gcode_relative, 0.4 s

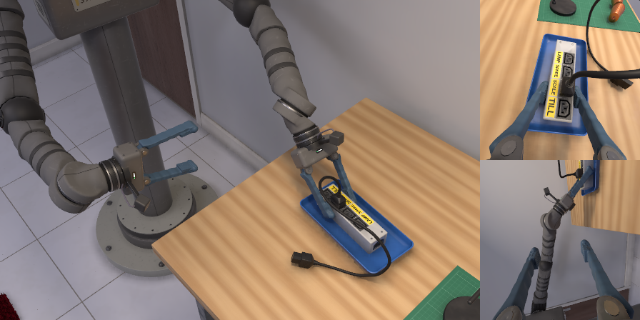R 662 -68 216, -2 98 -17, 4 -17 -98, 90. L 864 191 32, 69 0 -73, 0 -100 0, 49. Camera 1418 -371 986, -61 34 -71, 55 83 -7

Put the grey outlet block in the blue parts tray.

T2 G91 G1 X0.0 Y-0.4 Z-0.9 A0.5 B-0.2 C0.0 S70.1
